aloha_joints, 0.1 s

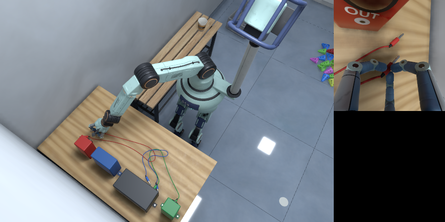R joints 27 59 82 107 -15 -20, 574 -386 38, 30 -47 -83, -52 -81 27, 11, tips 0 -15 132, 10 6 131, -12 8 132. Torso joints 309. Base. Camera 861 333 1551, -39 -25 -89, -57 82 2
[0.477, 1.023, 1.439, 1.871, -0.254, -0.347, 0.08, 0.000, -0.015, 0.132, 0.010, 0.006, 0.131, -0.012, 0.008, 0.132, 0.309, 0.000, 0.000, 0.000]

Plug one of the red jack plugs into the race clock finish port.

[0.478, 0.996, 1.451, 1.931, -0.260, -0.410, 0.00, 0.000, -0.010, 0.129, 0.007, 0.005, 0.130, -0.006, 0.002, 0.127, 0.309, 0.000, 0.000, 0.000]
